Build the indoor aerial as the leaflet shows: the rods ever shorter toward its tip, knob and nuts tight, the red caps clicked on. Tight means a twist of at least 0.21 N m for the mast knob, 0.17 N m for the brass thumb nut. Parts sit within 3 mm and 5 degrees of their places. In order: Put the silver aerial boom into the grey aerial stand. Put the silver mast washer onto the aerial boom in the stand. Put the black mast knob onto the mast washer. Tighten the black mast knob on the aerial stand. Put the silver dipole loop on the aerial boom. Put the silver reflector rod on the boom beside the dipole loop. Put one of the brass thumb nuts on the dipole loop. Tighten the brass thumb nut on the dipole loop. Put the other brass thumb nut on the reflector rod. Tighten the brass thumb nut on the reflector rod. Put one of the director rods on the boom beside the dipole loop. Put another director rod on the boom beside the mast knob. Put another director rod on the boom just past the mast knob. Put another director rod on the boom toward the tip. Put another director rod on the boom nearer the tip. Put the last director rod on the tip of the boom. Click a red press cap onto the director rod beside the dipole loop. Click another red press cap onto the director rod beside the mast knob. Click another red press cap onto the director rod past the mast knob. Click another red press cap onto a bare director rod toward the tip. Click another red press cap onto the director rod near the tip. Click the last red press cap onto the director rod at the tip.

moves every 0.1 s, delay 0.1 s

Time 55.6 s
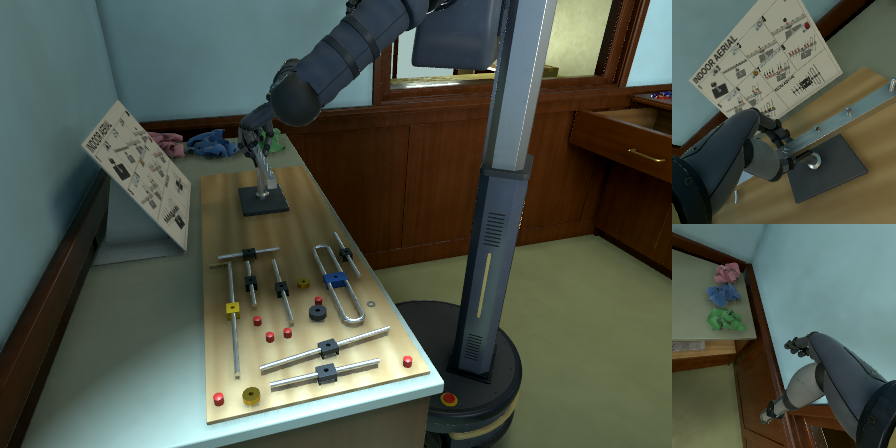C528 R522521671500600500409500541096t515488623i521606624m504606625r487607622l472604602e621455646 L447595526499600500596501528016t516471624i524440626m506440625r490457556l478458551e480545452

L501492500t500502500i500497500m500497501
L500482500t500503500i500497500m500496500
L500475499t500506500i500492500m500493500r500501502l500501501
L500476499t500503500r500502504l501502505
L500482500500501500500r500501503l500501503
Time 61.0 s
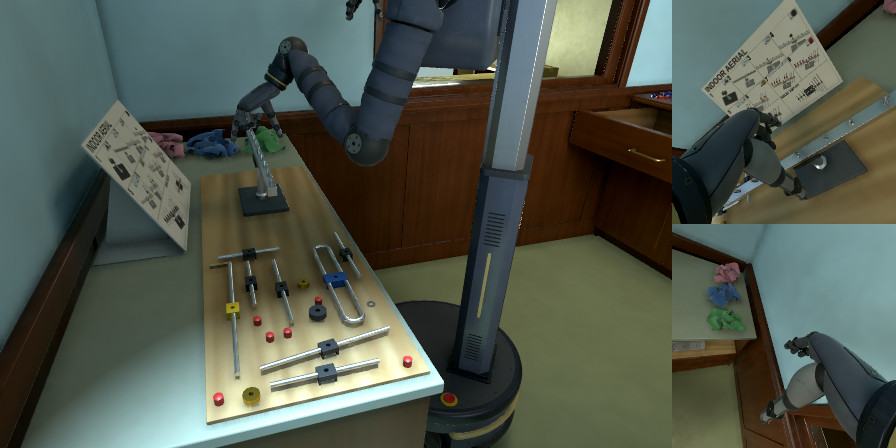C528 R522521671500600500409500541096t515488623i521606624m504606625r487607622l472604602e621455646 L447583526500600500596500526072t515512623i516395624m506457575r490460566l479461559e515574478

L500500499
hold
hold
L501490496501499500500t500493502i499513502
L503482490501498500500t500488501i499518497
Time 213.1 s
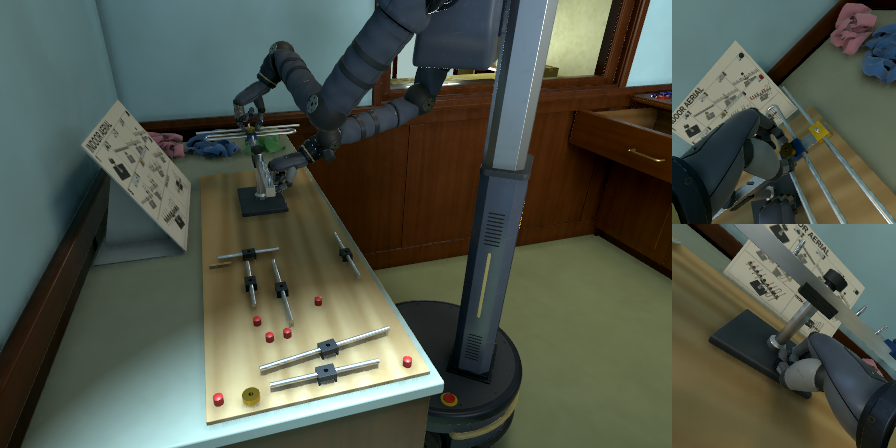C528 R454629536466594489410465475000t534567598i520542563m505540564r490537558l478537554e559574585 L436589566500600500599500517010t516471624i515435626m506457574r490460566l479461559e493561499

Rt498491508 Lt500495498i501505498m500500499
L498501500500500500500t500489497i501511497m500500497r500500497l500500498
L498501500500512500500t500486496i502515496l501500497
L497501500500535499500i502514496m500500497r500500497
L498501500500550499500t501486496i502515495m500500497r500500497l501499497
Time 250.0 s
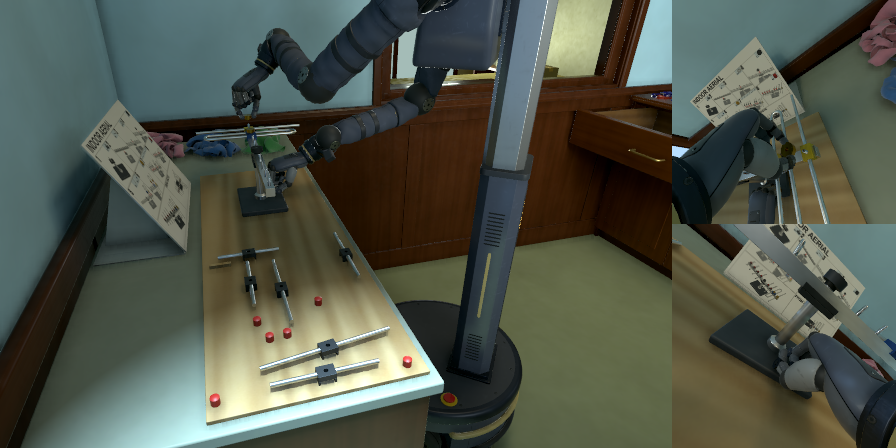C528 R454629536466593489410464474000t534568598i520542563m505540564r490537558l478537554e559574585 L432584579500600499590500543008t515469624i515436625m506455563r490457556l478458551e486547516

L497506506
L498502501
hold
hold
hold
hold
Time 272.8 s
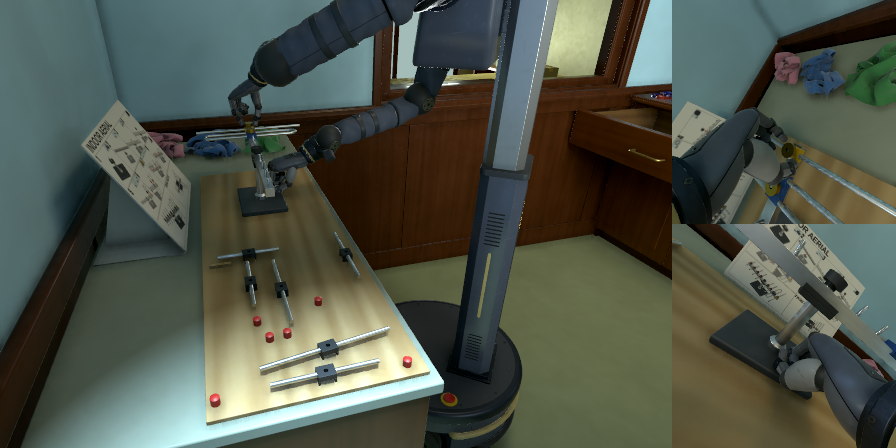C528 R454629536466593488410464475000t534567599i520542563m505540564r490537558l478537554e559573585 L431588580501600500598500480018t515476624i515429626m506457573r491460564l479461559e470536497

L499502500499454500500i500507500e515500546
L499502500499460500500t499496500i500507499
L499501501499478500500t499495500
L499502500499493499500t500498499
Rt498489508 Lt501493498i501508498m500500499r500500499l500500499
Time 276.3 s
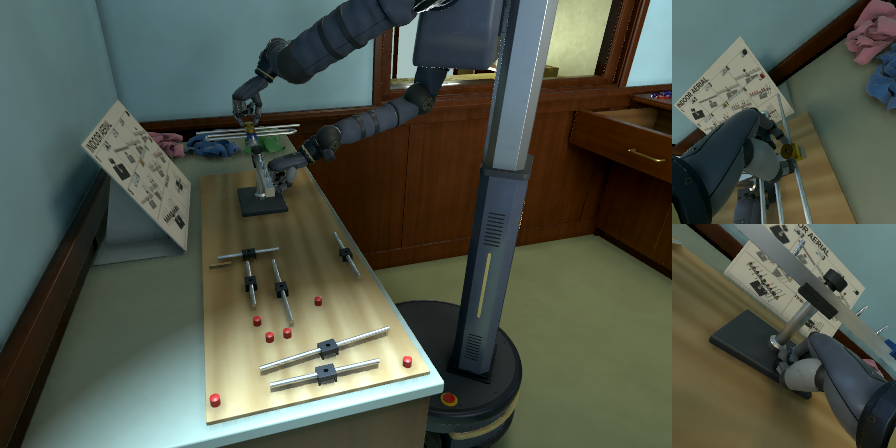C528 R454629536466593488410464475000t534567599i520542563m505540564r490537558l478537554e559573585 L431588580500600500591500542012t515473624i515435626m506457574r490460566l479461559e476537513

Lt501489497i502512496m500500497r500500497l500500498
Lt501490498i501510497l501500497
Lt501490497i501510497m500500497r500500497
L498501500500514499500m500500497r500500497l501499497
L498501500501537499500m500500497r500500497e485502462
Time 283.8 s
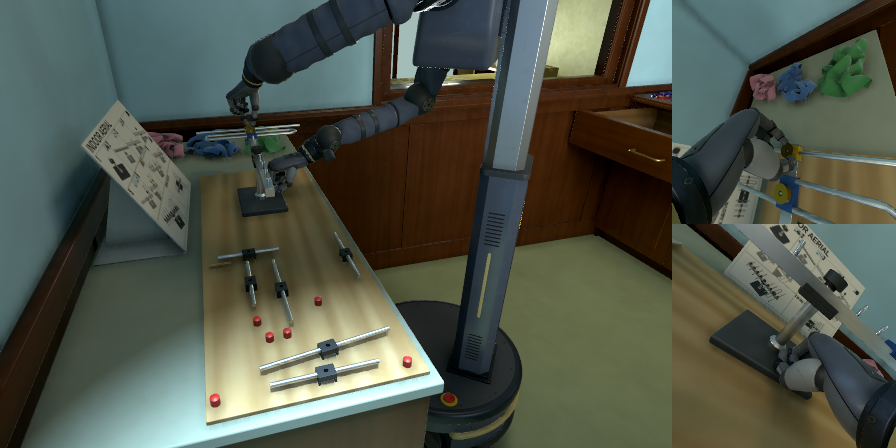C528 R454629536466593488410464475000t534567599i520542563m505540564r490537558l478537554e559574585 L432588580500600499563499422009t516470624i515436625m507456564r490459557l479459552e464529483

Rt499490508 L498501499501536499500
L497501499501536499500r499499499
L497502500501536499500
L498501500501529499500t499493498i501509498
L498502500500515499500t500499500i500501500r501501500
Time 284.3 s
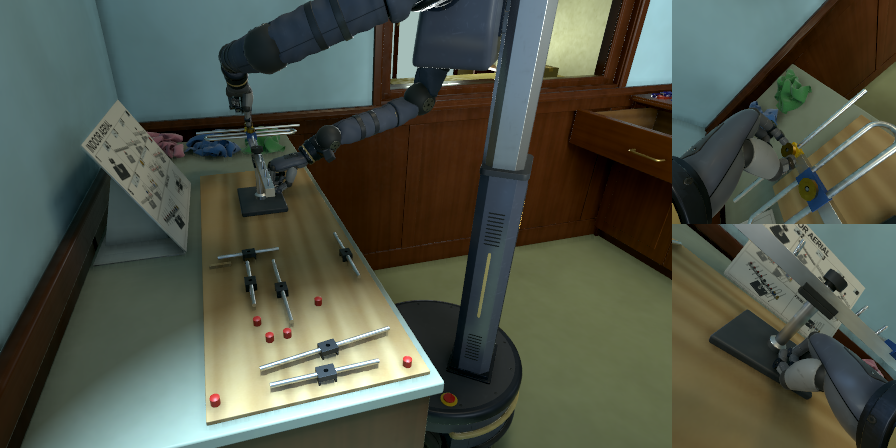C528 R454629536466593488410464475000t534567599i520542563m505540564r490537558l478537554e559574585 L432589580500600500500500400009t516470624i515437625m507455563r490457556l478458551e464528487

L498502500499497499500t500501500i500498500
L498502499499479500500t500502500i500497500
L498503499500468500500t500503500i500496500e500502483
L499502500500464500500t500504500i500497500e504509488
L499501500500462500500i500497500
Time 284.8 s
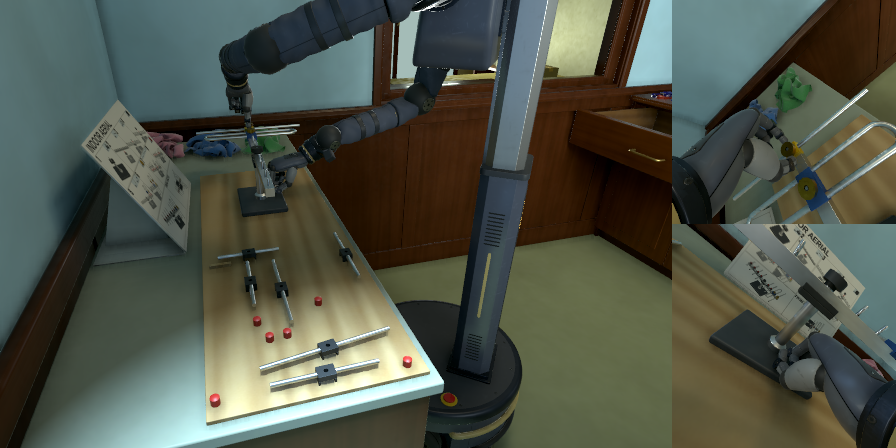C528 R454629536466593488410464475000t534567599i520542563m505540564r490537558l478537554e559573585 L432589580501600499527499404014t516473624i515432625m507455563r491458556l478458551e464529483

L498501501500462500500m500500501r500500501l500500501
L498501501500459500500t499501500i500499500m500501505r500501504l500501501
L498501501499453500500t499501500m500500506r499501503l501502505
L498501501499448501500t499501500m500500506r499501506l500501503
L499501501499446501500t500501500m500500506l500501506
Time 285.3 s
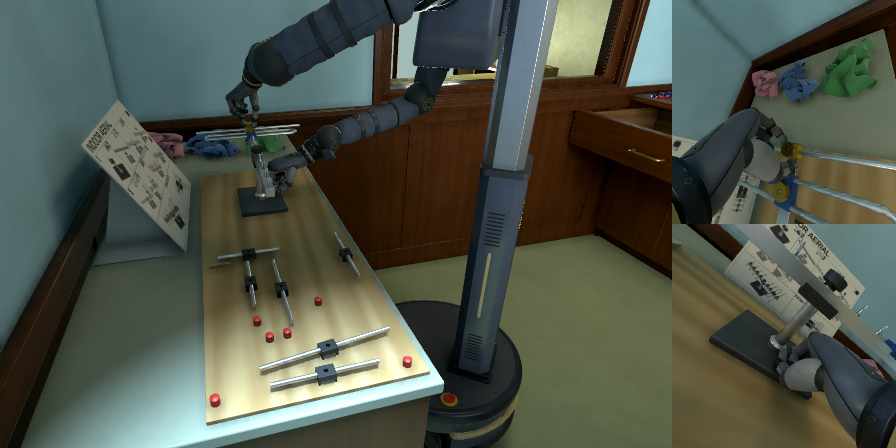C528 R454629536466593488410464475000t534567599i520542563m505540564r490537558l478537554e559573585 L432589580501600500593499463018t515476624i515430625m507456569r490460560l479460555e469536491

L498501501499446501500t500496501i500505500m500501506r500500506l500501505e514505549
L499502501499445500500
L499501501499455500500t500496500i500506500
L500502500498478500500t500498499i500501499
Lt501494498i501505498m500499499r500500499
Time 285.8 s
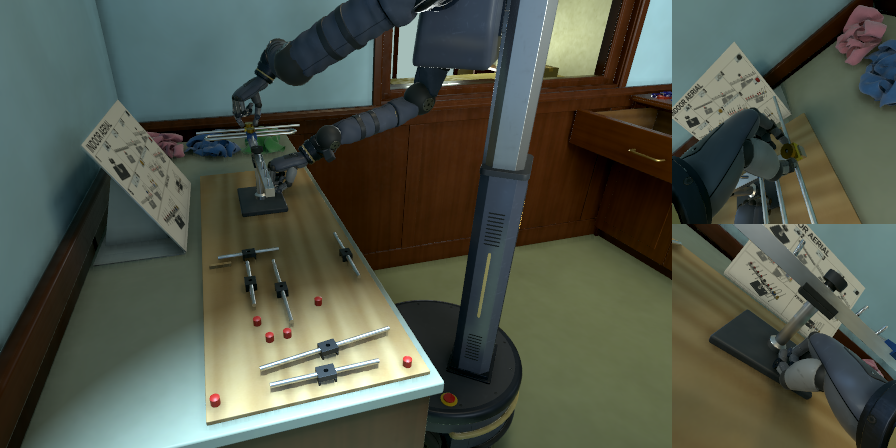C528 R454629536466593488410464475000t534567599i520542563m505540564r490537558l478537554e559573585 L431589580500600500591500541012t515473625i515435626m507457575r490460566l478461559e476537512

L499501499499499499500t501489497i501510497m500500497r500500497l501500497
L498501499500510499500t501489497
L498501500500532499500m500500497r500500497e486502466
L498501500500548499500t500489497i502510497m500500497r500500497l501499497
L498501499501554499500t500487497i502512497m500500497
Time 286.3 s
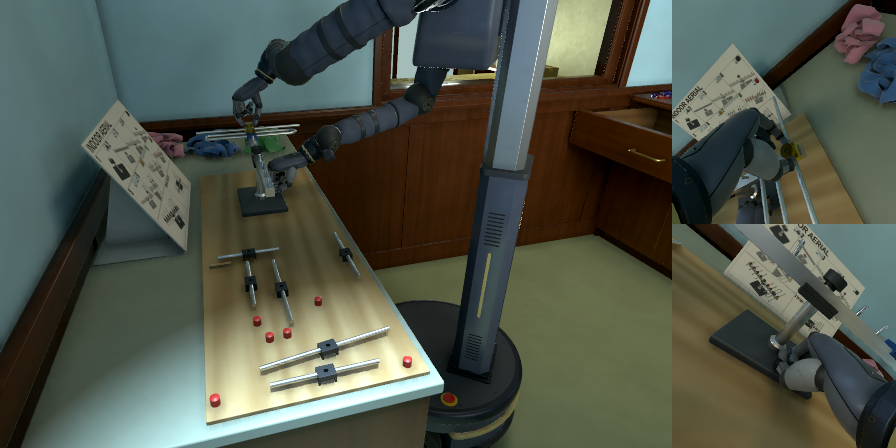C528 R454629536466593488410464475000t534567599i520542563m505540564r490537558l478537554e559574585 L431589580501600499600499502010t516471624i515436625m507456571r490460562l479461556e472538501

L499501499501555499500t500486496i502513496m500500497r500500497e485491452
L499501499501555499500t500485496m500500497r500500497l500500498
L498501500501552499500m500500497l500500498e487481472
Rt498490508 L498501500501545499500m500500497r500499497l500500498
L498501499501539499500
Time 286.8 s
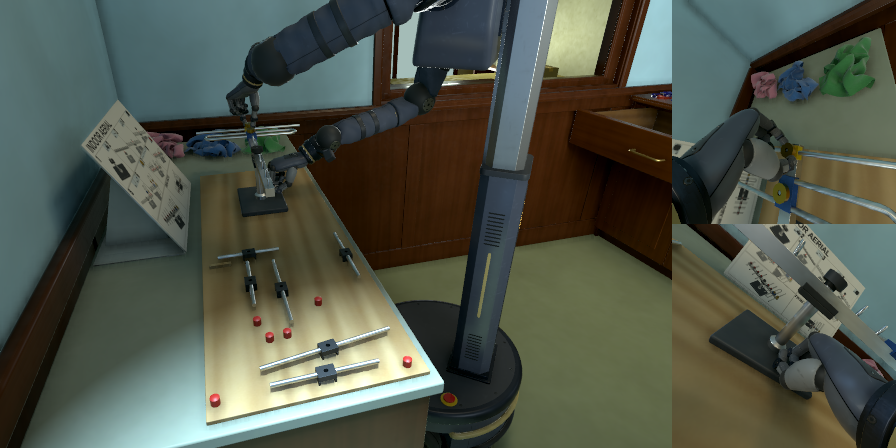C528 R454629536466593488410464475000t534567599i520542563m505540564r490537558l478537554e559574585 L432589580500600498564499423009t516470624i515436625m507456566r490460559l479460553e465530484

L498501499501536499500t500487496i502514496m500499497l500499499
L498501500501535499500
L498501500501535499500r499499499l500499499
L498501500501530499500t500492498i502509498r500499499
L498501500501517499500t500499500i500502500m500500501r500500501l500501500
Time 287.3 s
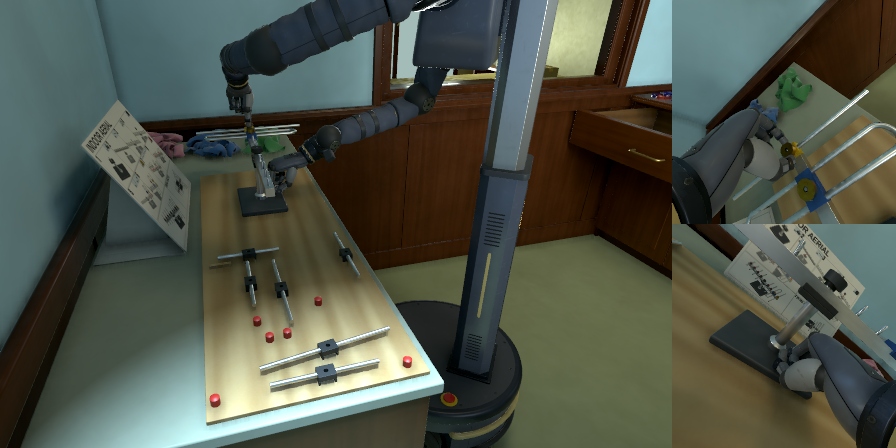C528 R454629536466593488410464475000t534567599i520542563m505540564r490537558l478537554e559574585 L432589580500600499498499400009t516470624i515436625m507455563r490458556l478459551e464529487

L498501500500500499500t500501500i500499500r500501501l500501501
L498501500499481500500t500502500i500498500
L498501500499469500500t500503500i500497500
L499501500500466500500t500503500i500497500
L499501500500465500500t500503500m500501502r500500501l501500501
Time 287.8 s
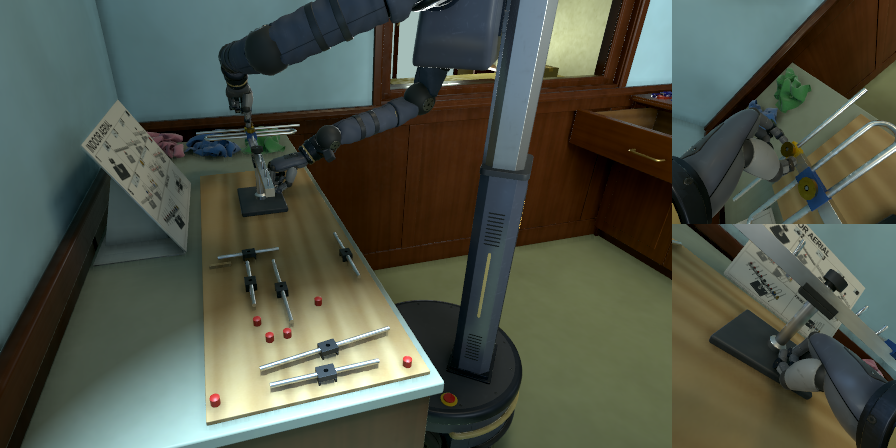C528 R454629536466593488410464475000t534567599i520542563m505540564r490537558l478537554e559574585 L432589580501600498526498403014t515473624i515432625m507455564r490459557l478460552e464528483

L499501501500464500500t500503500m500501505r500500502l501502502
L498502501500461500500i500499500m499501507r500499504l501501505
L498501501500455501500m499500506r500500504
L498501501500450501500i500499500m500500505l500500503
Rt499490508 L498501501500447500500m500500502r500500502l500500502
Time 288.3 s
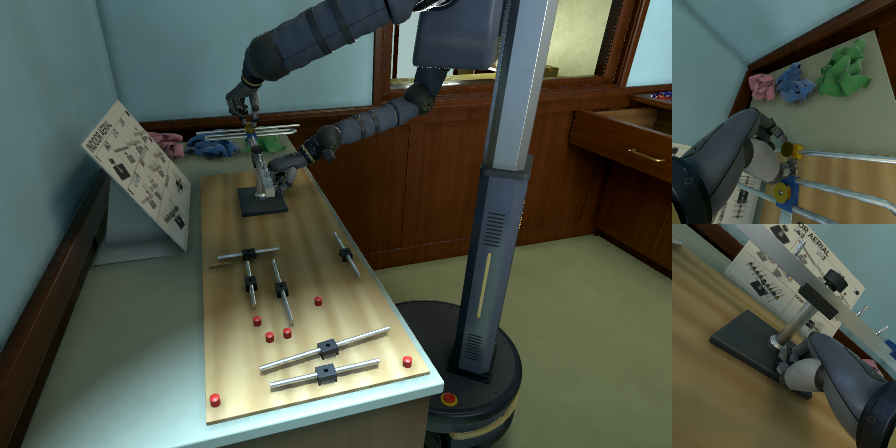C528 R454629536466593488410464475000t534567599i520542563m505540564r490537558l478537554e559574585 L432589580501600500590499457018t515476624i515430625m506457572r490459562l479461557e467534489

L498502501499446500500t500496500i500505500m500500502r500501504l500500503
L499502500498445500500e517503553
L500502500498450500500t500496500i500505500
L500501500499471500500t500496500i500505500
L499502500499490500500t500499500i500502500
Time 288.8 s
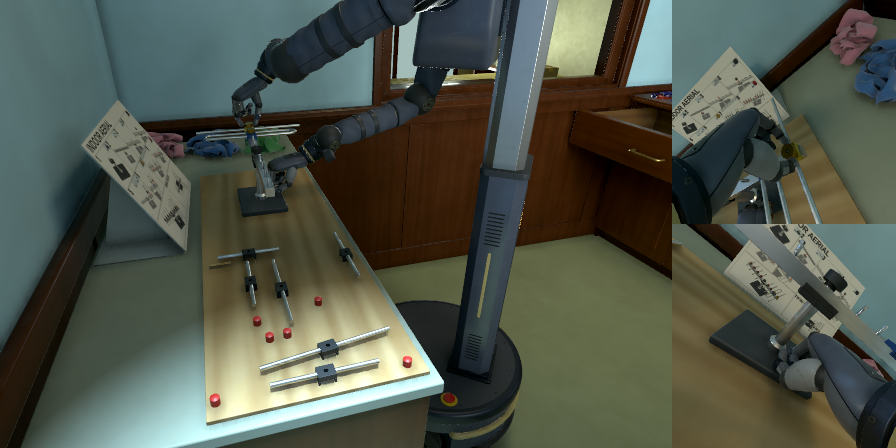C528 R454629536466593488410464475000t534567599i520542563m505540564r490537558l478537554e559574585 L432589580500600500591500541011t515472624i515435626m506457574r490460566l479461560e475536512

Lt500495499i501507498m500500499r500500499l500500499
L499502499t501488497i502512496m500500497r500500497l501500497
L499502500500506499500t501485495i502514495
L498502500500526499500m500500497r500500497l501499497
L498501500500545499500t501485496i502514496m500500497r500500497l501500497e482499456
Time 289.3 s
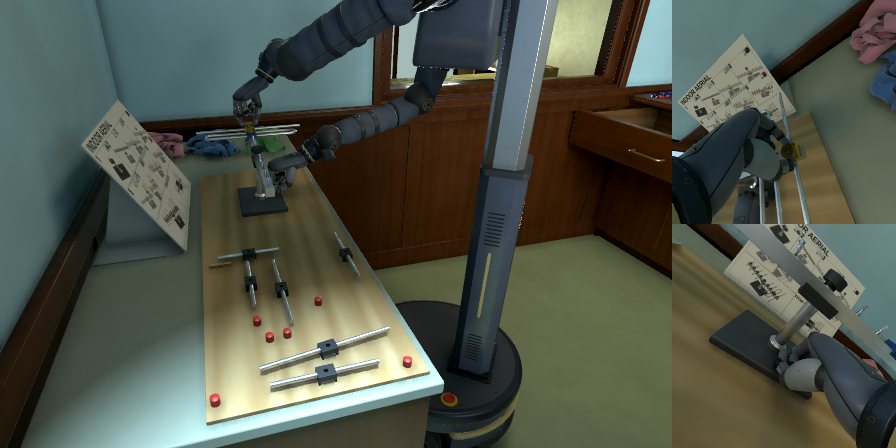C528 R454629536466593488410464475000t534567599i520542563m505540564r490537558l478537554e559574585 L431589580500600499597500526009t515471624i515437625m506457571r490460563l479461557e473536508

L498501499500553499500m500500497r500500497l500500498
Rt498490509 L498502499501554499500m500500497r500500497l500500498
L499502500501554499500m500500497r500500497l500500498e487488458
L499502500501553499500
L498502499501547499500i502515495m500500497r500499498l500499498e489480480
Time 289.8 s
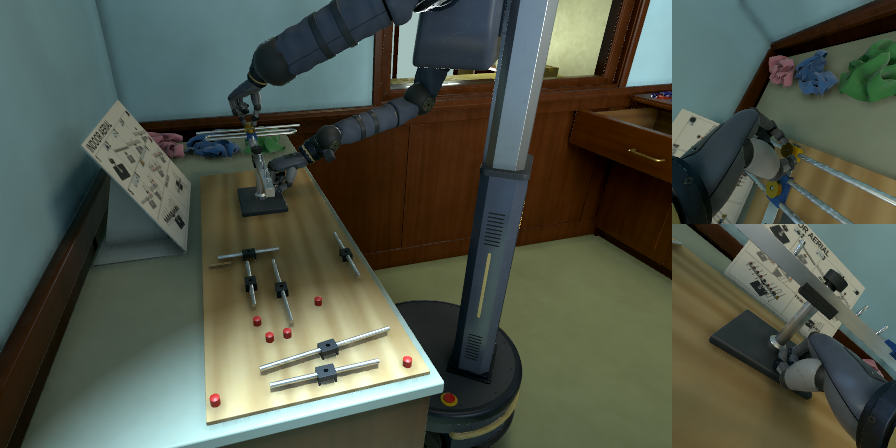C528 R454629536466593488410464475000t534567599i520542563m505540564r490537558l478537554e559574585 L432589580500600499580499440008t517470624i516437625m507457566r490460559l479461553e465531485

L498502499501540499500
R502515504 L498502499500536499500
L497502499500535498500t499487496m500499499r499499499l500499499
L497502500501534498500
Rt498491507 L498501500501532499500t499490497i502513496
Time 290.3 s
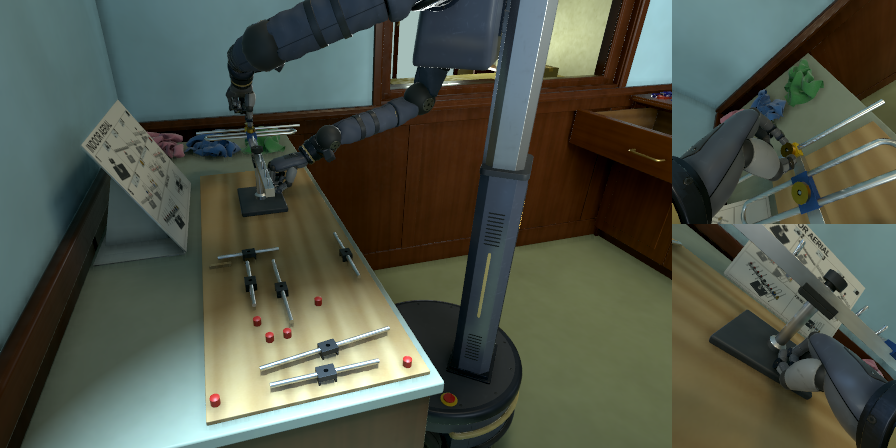C528 R454629536466593488410464475000t534567599i520542563m505540564r490537558l478537554e559573585 L432589580500600499518499402008t517469624i515436625m507456563r490459557l478459552e463526485

L498501499501522499500t500496499i501505499r501500500
L498502499501507499500t500501500i500499500m500501501l500501501
Rt499490508 L498502499500488500500t499502500i500498500
L499503499499472500500t499503500i500497500
L499502499499465499500t500504500i500497500e502507486
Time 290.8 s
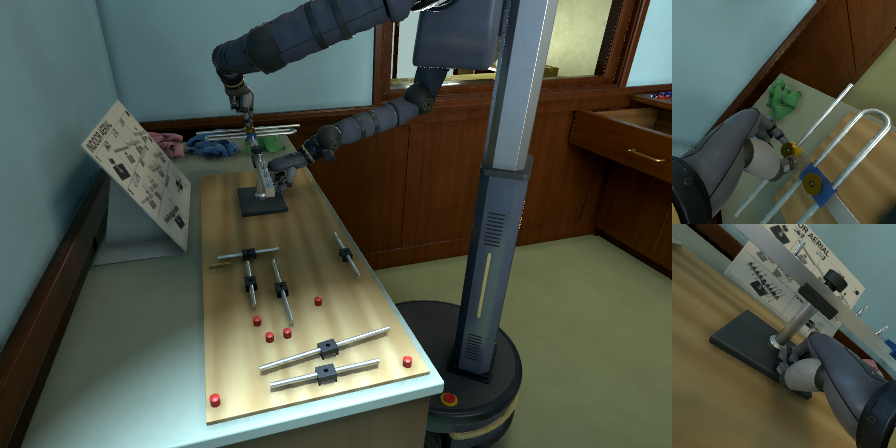C528 R454629536466593488410464474000t534567599i520542563m505540564r490537558l478537554e559573585 L432589580500600499507499400011t517471624i515433626m507457564r491459557l478460552e463526484

L498501500500464500500t499504500i500496500m500500504r499501502l501501502
L498501501500463500500t499503500m500500506r499501506l501502503
L497501501500462500500t499502500m500500506l501501505
L498502501499458500500m500500506
L498501501499452500500i500501500r500500502l500500502
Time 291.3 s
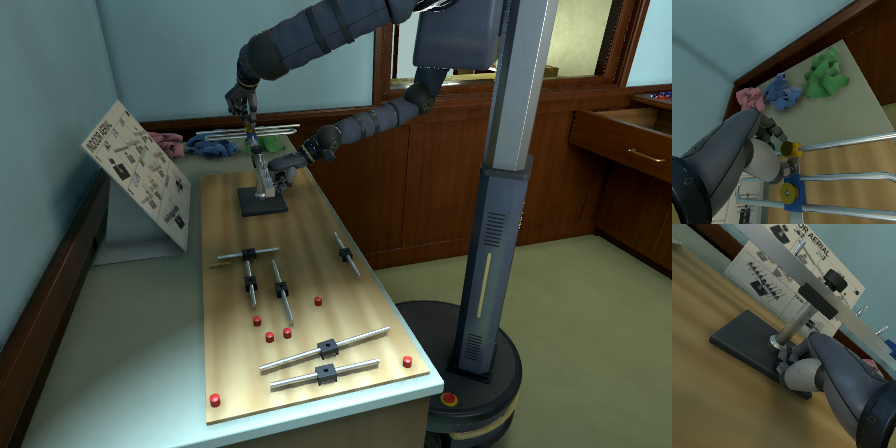C528 R454629536466593488410464474000t534567599i520542563m505540564r490537558l478537554e559574585 L432589579501600499570499429018t516476624i515429626m507457570r490460562l479461556e466532485

L498501501499447501500r500500502l500500502
L498501501499445501500t499499501i500504500m499499501r500500503l500500502
Rt498490508 L499501501499445500500t499496501i500506500
L499501501499447500500i500506500e518498554
L500502500498464500500t500494500i500506500m500500501
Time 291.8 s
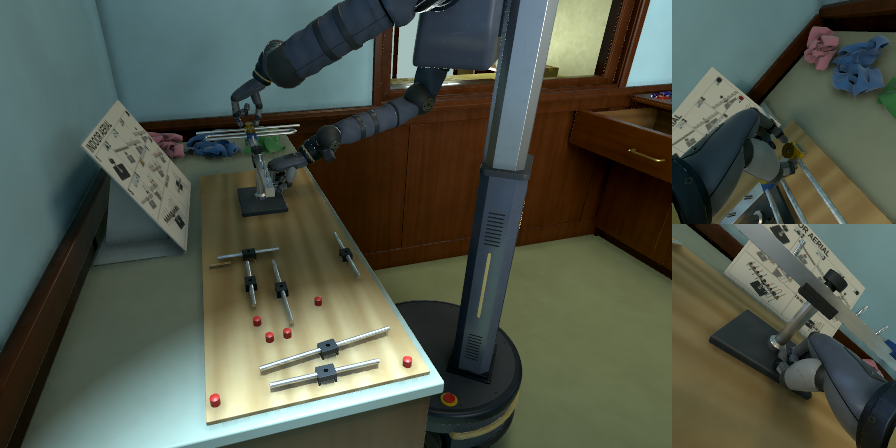C528 R454629536466593488410464474000t534567599i520542563m505540564r490537558l478537554e559573585 L431589580501600501598499521014t515474625i515433626m506456574r490460566l479461559e474537508

Lt500496499i500504499
Lt501491497i501509497m500500498r500500498l500499499
Lt501486495i502514495m500500497r500500497l501500497
L498502501500518499500t501484495i502515495m500500497l501499497
L497501501500541499500m500500497r500500497
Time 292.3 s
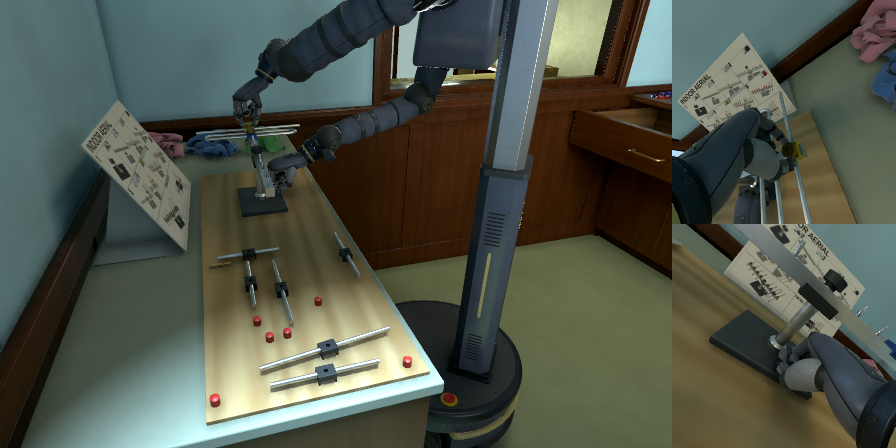C528 R454629536466593488410464474000t534567599i520542563m505540564r490537558l478537554e559573585 L432589580501600499595499532009t515471624i515437625m506456572r490460563l479461557e474537509

L498501500501552499500m500500497r500500497l501500498e481498449
L499501501501555499500m500500497l500500498
L499501502501555499500m500500497r500500497l500500498
Rt499490508 L499501502501554499500e489486465
L499501500501548499500i503515495m500500497r500499497l500499498e488479476
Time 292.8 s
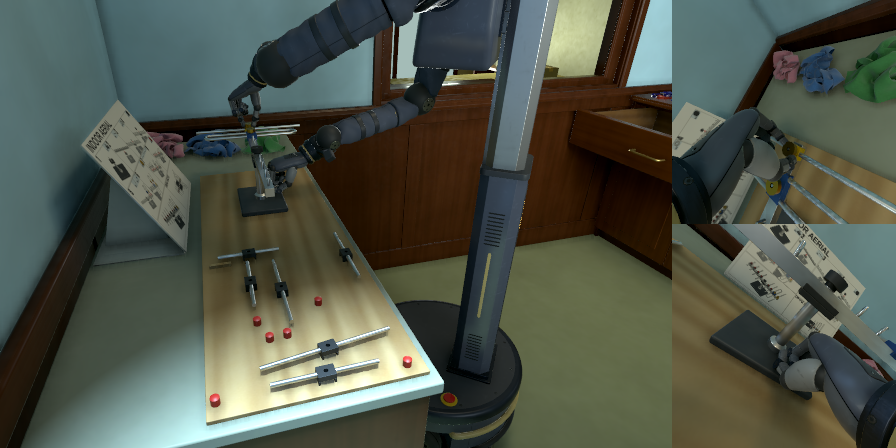C528 R454629536466593488410464474000t534567599i520542563m505540564r490537558l478537554e559574585 L432589580501600498583499444008t517470624i515437625m506456568r490460560l479460554e466533486

L499501500502541498500
L499502500501536498500t495487496m500500497l500499498
L499501500501524499500
L499501500501510499500t493488496m500499498r500499499l500499499
Li503518494
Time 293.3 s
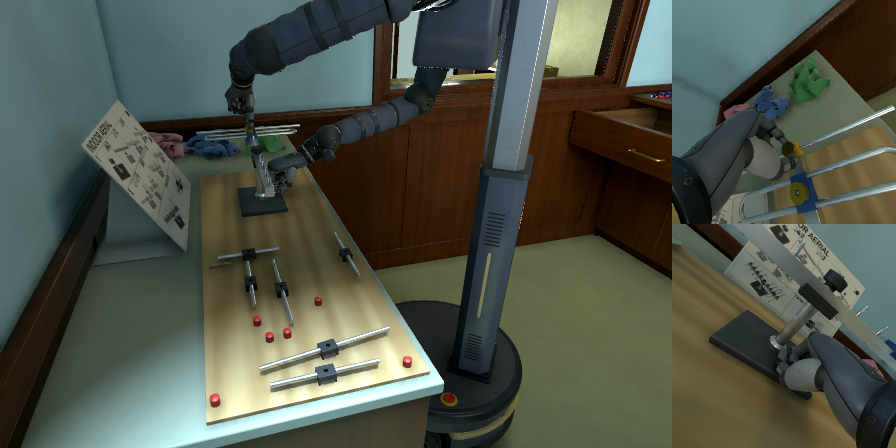C528 R454629536466593488410464474000t534567599i520542563m505540564r490537558l478537554e559573585 L432589580501600500534499406008t518469624i516436625m506456564r490459557l478459552e464528483

L496501499500500500500
Li502516495r499499499
L496501498t497489497i502513496
Lt499495499i501505499r500499500
Lt500501500i500499500r501501500
L496502498499487500500t500502500i500498500
L497502498499471500500t499503500i500497500
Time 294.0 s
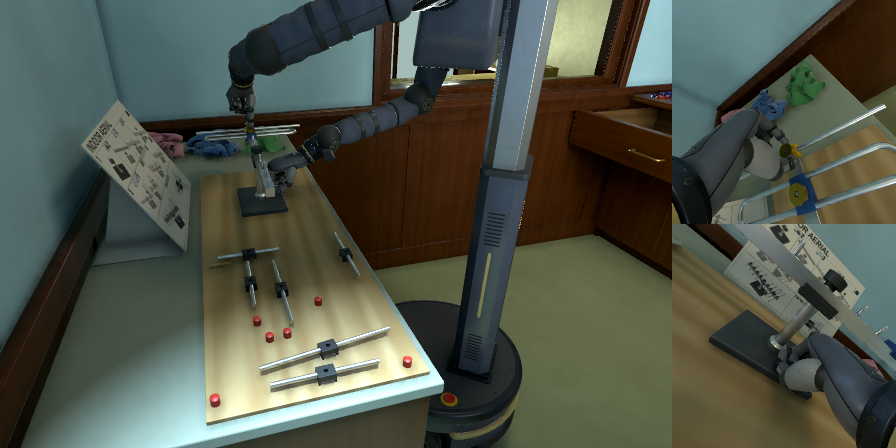C528 R454629536466593488410464475000t534567599i520542563m505540564r490537558l478537554e559573585 L432589580501600500536500407011t518471624i516435625m506455563r490458556l478458551e464528482

L497502499499462500500t499504500i500497500
L497502500499458500500
L498501501500456500500m500500501r500500501l500501501
L499501501500456500500t499502500i500499500m500501505r499500504l501502503
L499501501499456500500i500499500m500500506r499501504l501503503
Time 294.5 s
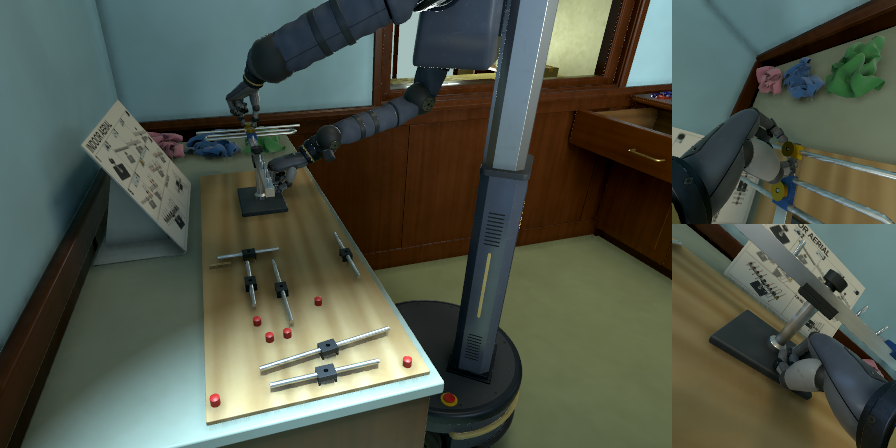C528 R454629536466593488410464474000t534567599i520542563m505540564r490537558l478537554e559573585 L432589580501600500590499457016t517475624i516432625m506455563r491459557l478459552e467534490

L499502501498456500500m500500506r500501506l500501505
L499502501498456500500t499496501i499505500m500501507r500501507l500501506
L499501501498456500500r500500505e516499545
L499502500499466500500t500496500i500506500
L499501500499484500500i500502499
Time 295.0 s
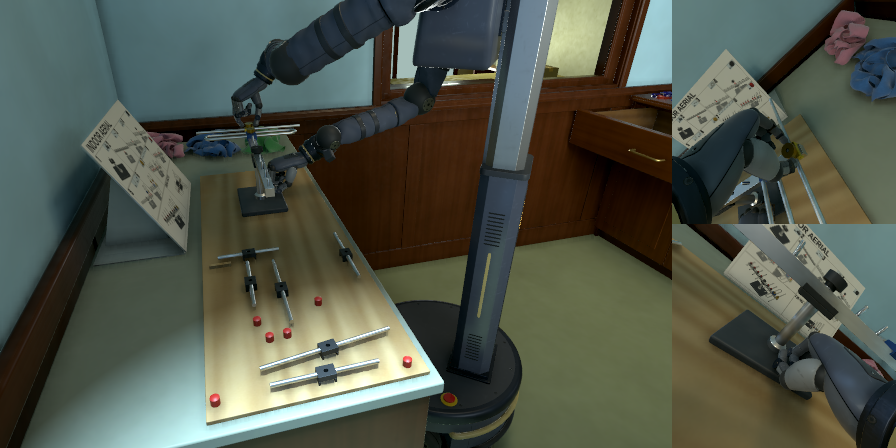C528 R454629536466593488410464474000t534567599i520542563m505540564r490537558l478537554e559573585 L432589580501600501592499540012t515473625i515435626m506457574r490460566l479461560e475536511

Lt501493498i501506498m500499500r500500499l500499499
Lt501488497i502511497m500500497r500500497l501499498
L498502500500513500500t501486496i502513496l501499497
L498501501500535500500t501489497i501510497m500500497r500500497e486501465
L498501500500549499500t501492498i501508498m500500497r500500497l500500498
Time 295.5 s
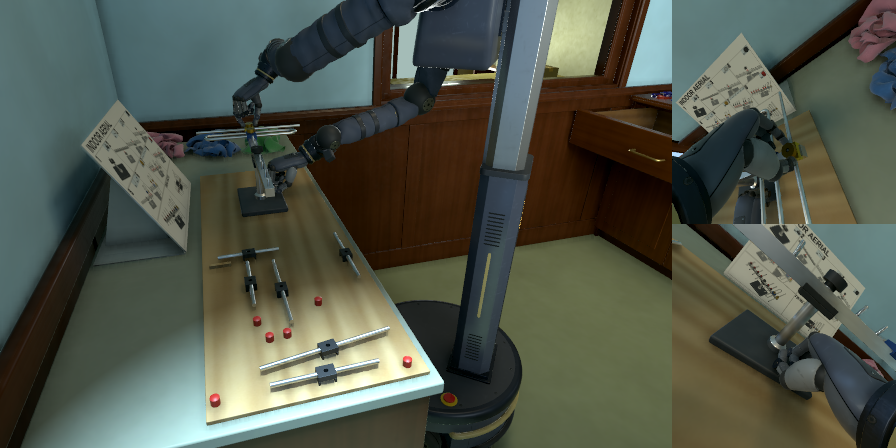C528 R454629536466593488410464474000t534567599i520542563m505540564r490537558l478537554e559573585 L432589580501600500596500529009t515471624i515437625m506457571r490460563l479460557e472536505

L498501499501554499500t500491498i501509498m500500497r500500497l500500498e483494451
L499502499501555499500t498489497i502510497m500500497r500500497l500500498
L499502500501555499500t496488497i502513496m500500497r500500497l500499498
L498501501501542499500t495487496i503515495m500500497l500499498
L499501502502520499500m500500497r500499498l500499498
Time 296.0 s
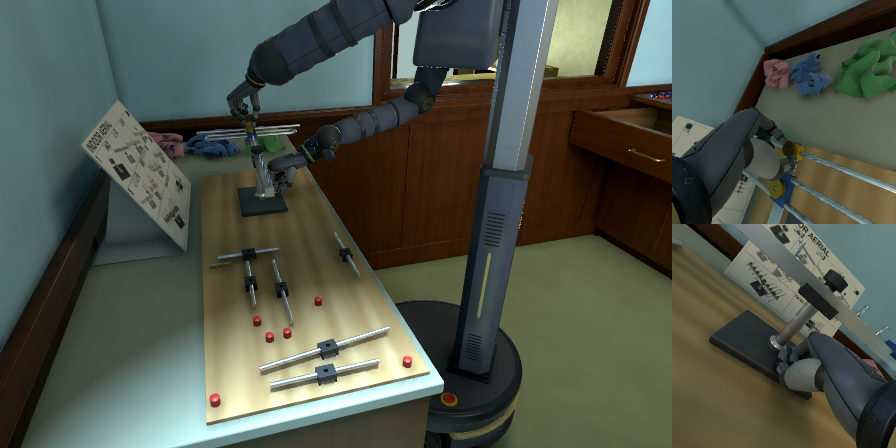C528 R454629536466593488410464474000t534567599i520542563m505540564r490537558l478537554e559573585 L431589579500600499577499436008t517469624i515436625m507456567r490460559l479460554e466532485

L499501501i503516495m500500497r500499498l500499498
Lt499487496i502515495m500499498l500499498
R503514504 L499501501500500500500
Lm500499499r499499499
Rt499492506
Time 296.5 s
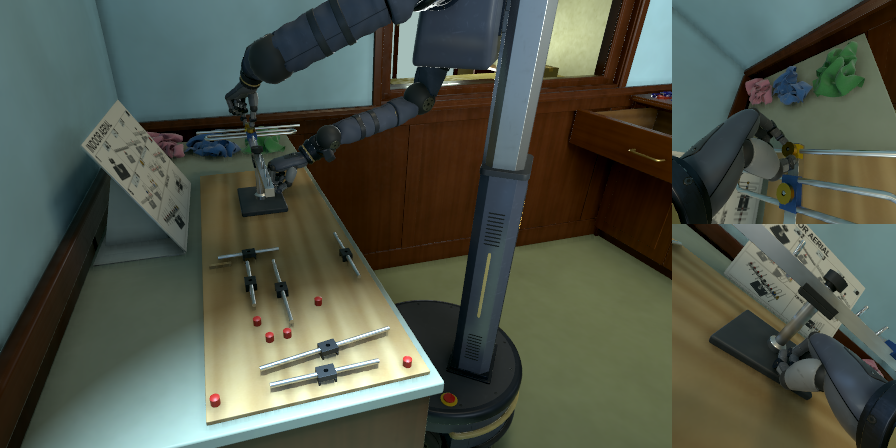C528 R454629536466593489410464474000t534567599i520542563m505540564r490537558l478537554e559573585 L431589580500600500570499428008t516470624i515437625m507456563r490459557l478458551e466532484

Lt499493498i501508498r500499500
Rt499490508 L499501500t501500500i500501500r501501501
L499501500500489499500t500501500i500498500m500500501e500500504
L499502500499468499500t500503500i500497500
L499502501499453500500t500504500i500497500
L499501501499447501500i500497500
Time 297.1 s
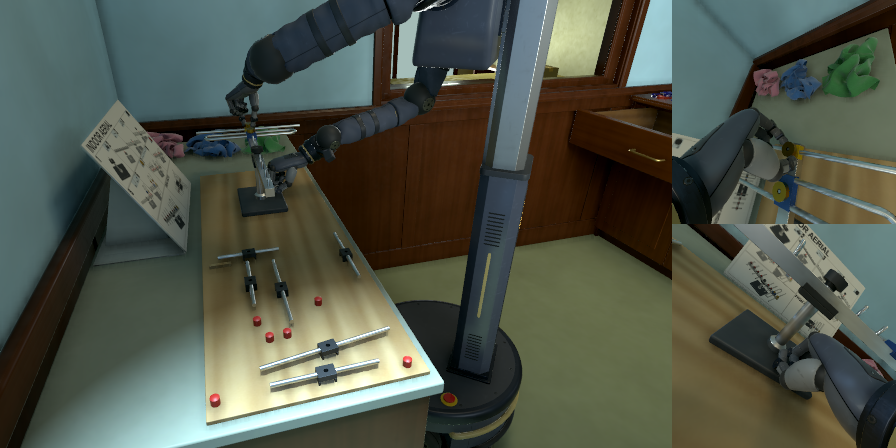C528 R454629536466593489410465475000t534567599i520542563m505540564r490537558l478537554e559573585 L432589580502600500589498454013t516472624i515433625m507455563r491459557l478458551e468535491

L498501500499445501500t499499500i500501500m499501511r499500509l501503509e514505547
L498501500499445501500t500493499i501507499m499501510r499500508l501503508
R503515504 L498500500498456501500t499496500i500505500m500500508r499500507l500502507
L499501500498478500500t500501500i500504500l500500502
Rt498490508 Lt501497499i500504499
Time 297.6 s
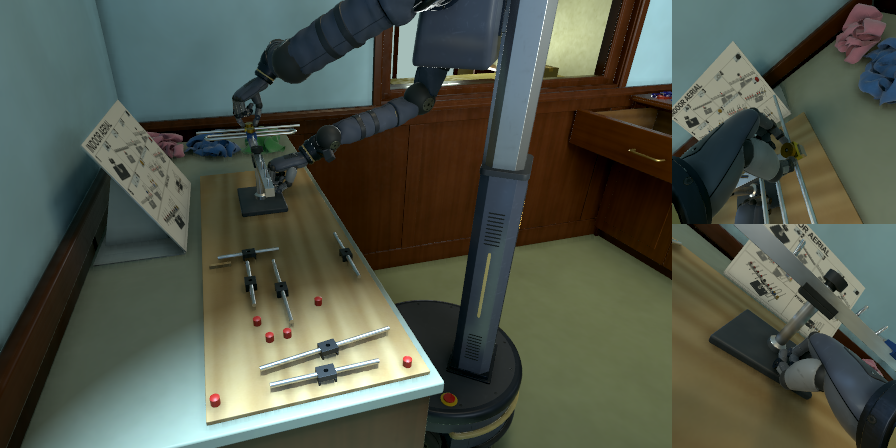C528 R454629536466593488410464475000t534567599i520542563m505540564r490537558l478537554e559573585 L432589580501600500591499541012t514472624i515435626m506456574r490460566l479461559e475536512

L498501498500499500500t502490498i501510497m500500497r500500497l501499498
L498501499500510500500t502484496i502514496
L498501500500532499500i502513496m500500497l501500497
L498501500500548499500t501486497i502512497m500500497r500500497l501500498e481498452
L498501499501553499500t500486496i502513496m500500497l500500498
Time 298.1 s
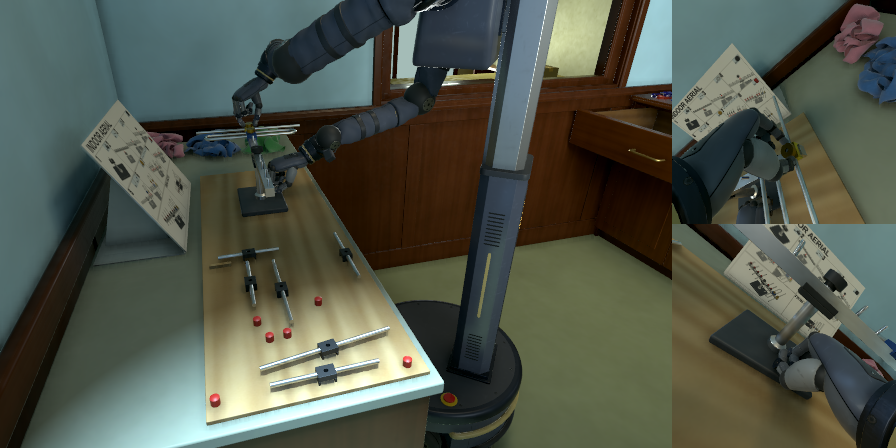C528 R454629536466593488410464475000t534567599i520542563m505540564r490537558l478537554e559574585 L432589580501600499599499511009t517470624i515437625m507456571r490460563l479461557e471536501

L498501499501554499500t498486496m500500497r500500497l500500498
L499502500501555499500t495486496i502514495m500500497r500500497l500500498e488487460
L499501500501545500500t492486496m500500497l500499498
L497501498501523500500t492489496i503516495m500500497r500499497l500499498
hold
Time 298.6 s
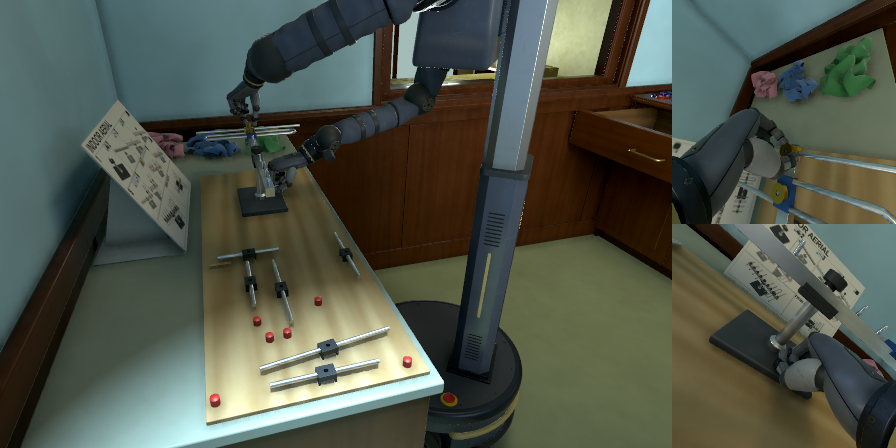C528 R454629536466593488410464475000t534567598i520542563m505540564r490537558l478537554e559574585 L432589581500600499569499428006t521467624i515436625m507456565r490460558l478460553e465531484

L496501497t491489496m500499498l500499498
hold
L498501500t490489496r500499499
hold
hold
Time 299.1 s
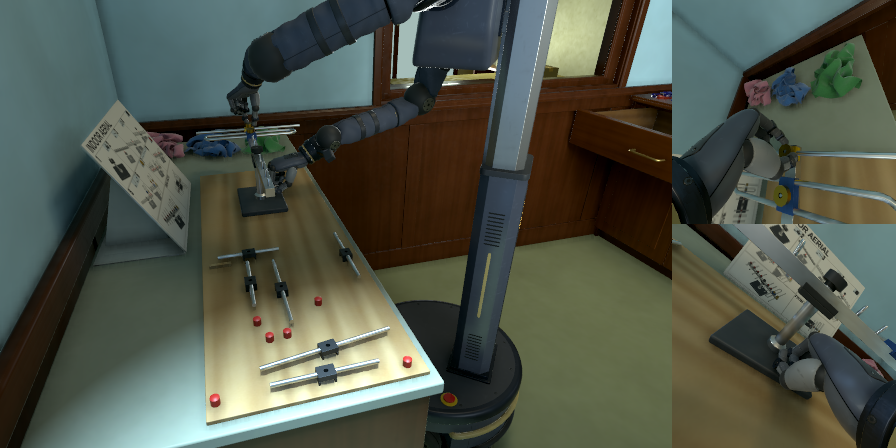C528 R454629536466593488410464475000t534568598i520542563m505540564r490537558l478537554e559574585 L433589581501600500569499427005t517467623i516439625m507455563r490458556l478459551e465532485

Lt494488496i502514495m500500499r500498499
L495501496
Lt496491498i501510497r500499500
L494501495t499497499i500503499m500500501r500501500
L493500493t500501500i500499500m500500501
L493494494t500503500i500498500r500501500
L493489495500497500500t499504500i500498500
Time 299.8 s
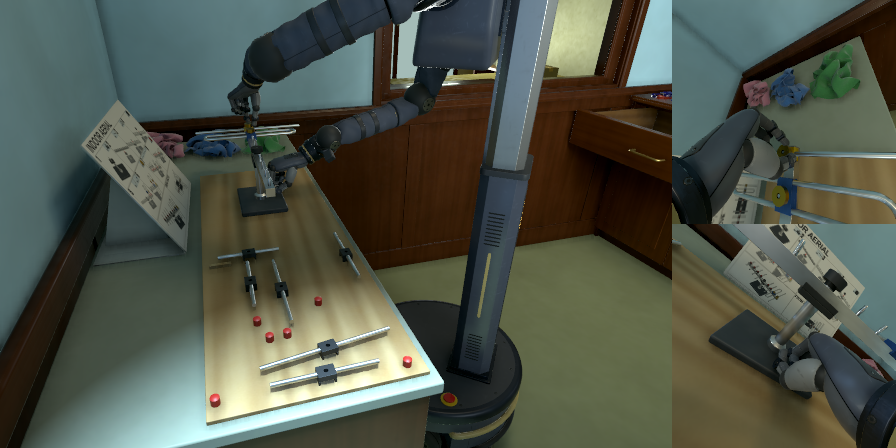C528 R454629536466593488410464475000t534568598i520542563m505540564r490537558l478537554e559574585 L433588581501600500569499427007t518468624i517437625m507455563r490458556l478459551e465531484

L495491497500486500500t499504499i500499499
L498498500499475499500t499506500i499494500m500501505r500500503l500500503
Rt498491508 L499501502499470500500t499506500m500502507r500501503l500501503
L499502502500471500500t499504501i499495501m500502507r500501507l501502506
L499502501500482500500t499503501m499500506e502501513
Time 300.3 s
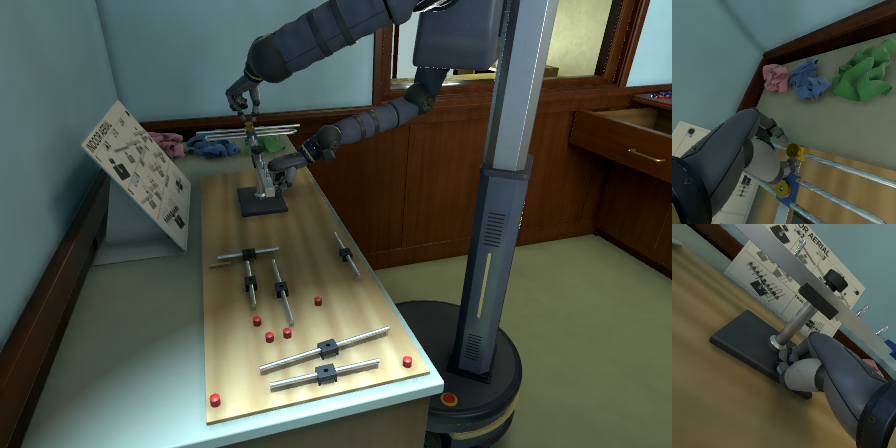C528 R454629536466593488410464474000t534568599i520542563m505540564r490537558l478537554e559574585 L432585580501600500593499462018t516476624i516430625m507457570r490459560l478460555e467534490

L498501500i499499500l500500503
Rt498490508 Lm500500502r500500502l500500502
Lm500500501r500500502
hold
L498501499t499503501i500495501m500500505
L498501499t499514502i502486502m499495523
